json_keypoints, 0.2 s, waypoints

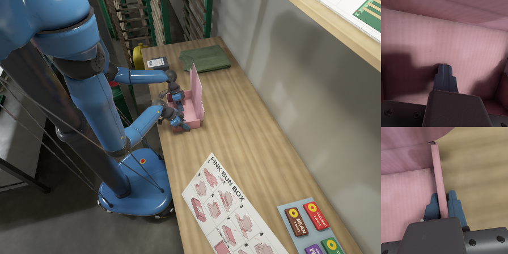R 401 -80 36, 56 -20 -80, -21 -97 9, 16. L 427 67 17, 11 -34 -93, -26 -92 30, 0. Base. Camera 148 -725 970, 23 54 -81, 91 -41 -1
{"right": {"points": [333.0, -56.2, 132.5, 404.6, -62.9, 34.8, 397.0, -97.5, 38.1]}, "left": {"points": [413.5, 107.9, 129.4, 424.4, 58.3, 20.2, 429.6, 76.6, 14.2]}, "base": [0.0, 0.0, 0.000]}

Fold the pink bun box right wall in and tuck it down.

{"right": {"points": [336.6, -51.9, 125.5, 405.4, -69.1, 28.1, 401.0, -88.5, 30.5]}, "left": {"points": [413.7, 107.9, 119.3, 424.3, 57.9, 10.2, 429.6, 76.7, 4.1]}, "base": [0.0, -0.1, 0.000]}
